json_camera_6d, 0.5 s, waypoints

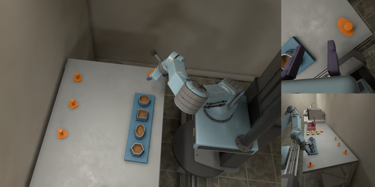R 75 -115 1447, -45 17 87, 59 -67 44, 49. Base. Camera 1276, 6 -52 -85
{"arm": {"position": [0.075, -0.115, 1.447], "rotation": [-0.665, -0.718, -0.206, 0.593, -0.675, 0.439], "gripper": 0.049}, "base": [0.000, 0.000, 0.000]}

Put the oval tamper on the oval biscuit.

{"arm": {"position": [0.098, -0.150, 1.480], "rotation": [-0.410, -0.909, -0.070, 0.863, -0.412, 0.294], "gripper": 0.049}, "base": [0.000, 0.000, 0.000]}
